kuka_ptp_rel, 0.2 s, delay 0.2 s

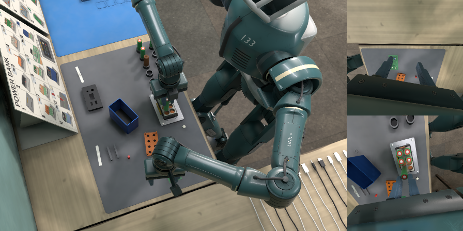R joints 106 8 -109 107 -78 70 4, 344 29 107, -1 0 -100, -100 0 1, 17. L joints 98 59 -98 103 -87 88 -60, 457 296 138, 0 1 -100, 98 -22 0, 62. Torso joints 413. Base. Camera 662 723 1432, -21 -42 -88, -93 35 6

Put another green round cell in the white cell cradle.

R: PTP_REL {A1 -0.07, A2 -0.07, A3 0.00, A4 -0.14, A5 -0.03, A6 0.01, A7 -0.05}
R: GRIP(8.8)
